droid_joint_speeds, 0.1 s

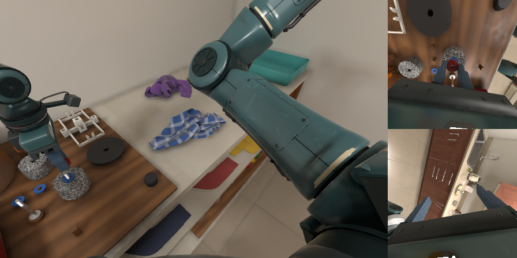R joints 91 -4 40 110 40 85 86, 139 -497 1287, -71 -42 -57, -20 -65 73, 110. L joints 107 27 -112 88 107 -76 155, 505 119 973, 0 -1 -100, -99 -15 0, 27. Torso joints 393. Base. Camera 104 -38 1328, 67 -34 -66, -46 -89 0

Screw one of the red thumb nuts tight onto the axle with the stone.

[-0.77, -0.11, -0.50, 0.24, -0.31, -0.32, 0.46, 0.00, 0.01, 0.17, -0.02, 0.20, -0.10, 0.04, -0.14, 1.00, 0.004, 0.000, 0.000, 0.00]
